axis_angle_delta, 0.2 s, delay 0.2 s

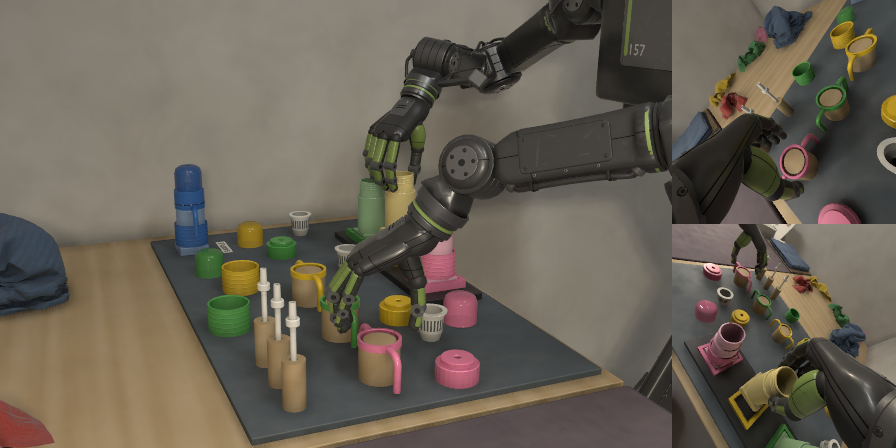R 379 -266 165, 1 0 -100, 90 43 0, 39, tips 15 19 125, 21 73 125, 4 73 126, -12 66 122, -28 68 110. L 575 95 88, 0 -1 -100, -87 50 0, 68, tips 15 -6 125, 21 -89 125, 4 -88 125, -12 -89 122, -28 -91 108. Base. Camera 939 912 470, -34 -90 -28, -94 35 -1

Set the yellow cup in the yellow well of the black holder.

right position: -0.9 -1.2 -2.0; rotation: -0.23 0.31 -0.92 1.3; gripper: 2.4; thumb: 0.1 1.4 -0.3; index: -0.1 -0.9 -0.2; middle: 0.1 -0.6 -0.2; ring: 0.0 0.0 0.0; little: 0.0 0.0 0.0
left position: 0.0 0.0 -0.1; rotation: 0.75 0.65 -0.09 0.1; gripper: 6.8; thumb: 0.0 0.0 0.0; index: 0.0 0.1 0.0; middle: 0.0 0.0 0.0; ring: 0.0 -0.1 0.0; little: 0.0 0.0 0.0
base: 0.0 0.0 0.0
